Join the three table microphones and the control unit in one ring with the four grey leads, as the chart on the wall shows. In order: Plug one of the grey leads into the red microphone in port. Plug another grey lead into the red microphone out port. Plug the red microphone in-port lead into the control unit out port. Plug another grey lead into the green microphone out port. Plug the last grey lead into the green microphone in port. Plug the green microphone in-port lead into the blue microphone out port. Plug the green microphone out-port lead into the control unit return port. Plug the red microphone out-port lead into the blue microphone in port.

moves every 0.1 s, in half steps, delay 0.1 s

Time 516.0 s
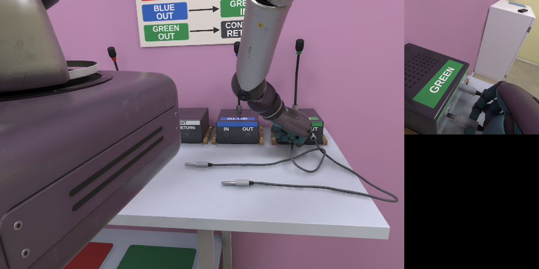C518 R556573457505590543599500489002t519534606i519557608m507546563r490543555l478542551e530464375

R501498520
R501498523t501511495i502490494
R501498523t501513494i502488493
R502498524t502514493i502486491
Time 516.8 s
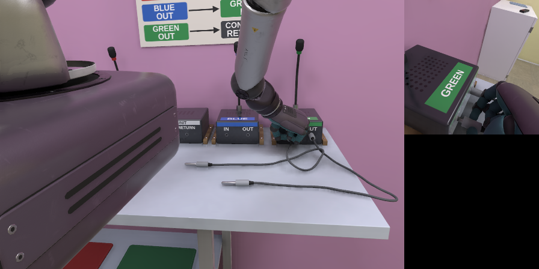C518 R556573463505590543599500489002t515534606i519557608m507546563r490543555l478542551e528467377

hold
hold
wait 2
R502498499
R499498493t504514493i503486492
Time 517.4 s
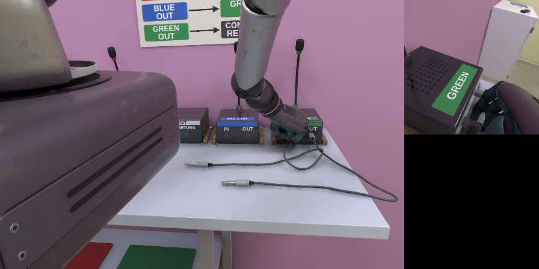C518 R556573464505590543599500489002t515535605i518557608m507546563r490543555l478542551e527468378

R501498492t501505498i501495498
Rt500499500i500501500
Rt499497500i499503499
Rt499495500i499505499
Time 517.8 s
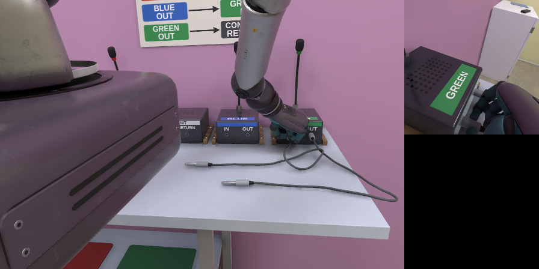C518 R556573464505590544599500489003t516534606i518558609m507546563r490543555l478542551e527467378

Rt500494501i499507499m500499505r500498504l500499504
Rt501494501m500499506l500499503
Rt502497500i500502500m500500506r500498507l501498506
Rt502502499m500500506r500499504l500499503
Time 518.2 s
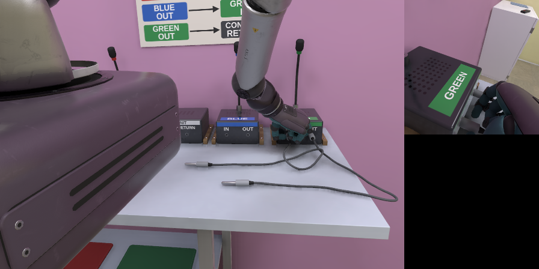C518 R557573464505590543599500489012t515527607i518565607m507545567r490541558l478541553e528467378

Rm500499505
Rt501503500m500499504r500500502l500500502
Rr500500502
Rr500500502
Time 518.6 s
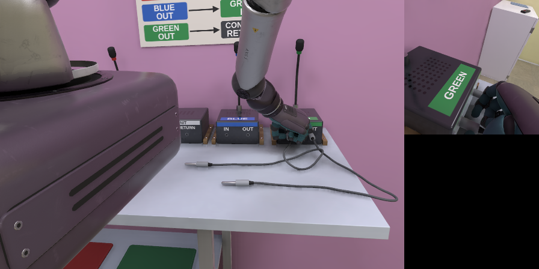C518 R556573463505590543599500489010t517529606i518564608m507544573r490540563l478540557e528467378

Rr500500502l501500502
R497496497500498500500t500498500i500502500r500500502
R488484489499496498500
R478470479498490494500
R456462469494480489500
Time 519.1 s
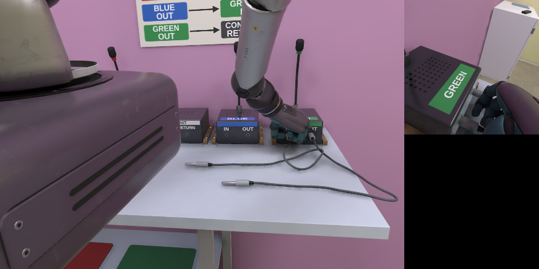C518 R555572463505590543600499491012t518528606i518566608m507544574r490540566l479539559e528466377

R436462462491468486500e497444484
R416468457492454484500e498444481
R405476454493444482500e499446477
R401482452496438485500e503454475
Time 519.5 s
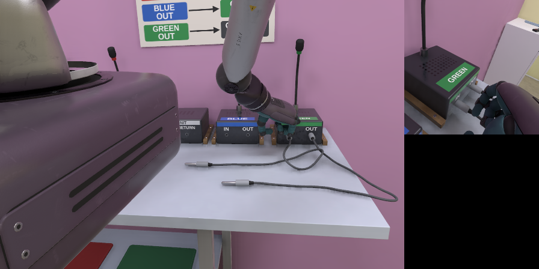C518 R544566456504592540599491511012t518528606i518566608m507544574r490540566l479539559e527456375

R403490450496436488500e512462467
R408494451498434494500
R414496452497434497500
R422498455500432500500
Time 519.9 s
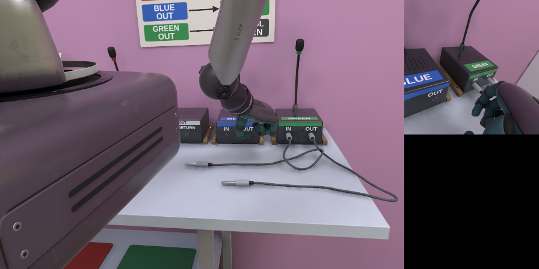C518 R527564448495593538586485548012t518528606i518566608m507544574r490540566l479539559e529449370

R428500456500432503500
R434502461499432508500
R440502461496434511500
R448504468494434515500
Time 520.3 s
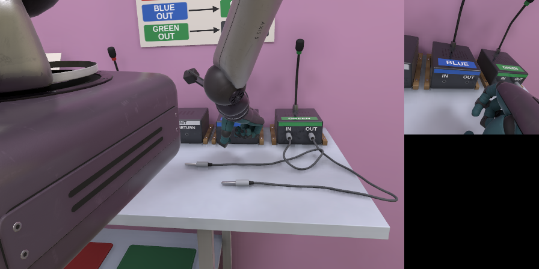C518 R514564441479593532561487578012t518528606i518566608m507544574r490540566l479539560e534448360

R455506470491438515500
R465508477491446515500
R473510483490454513500
R480516488492464512500
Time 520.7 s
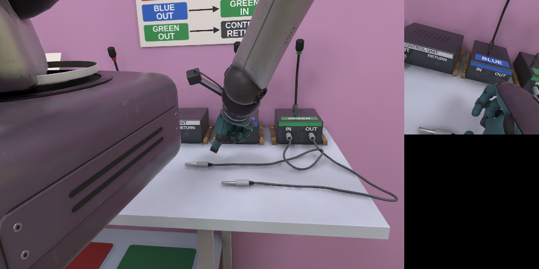C518 R506566435463591517530495595012t518528606i518566608m507544574r490540566l479539560e542453349

R484520493492474509500
hold
R494506499
hold
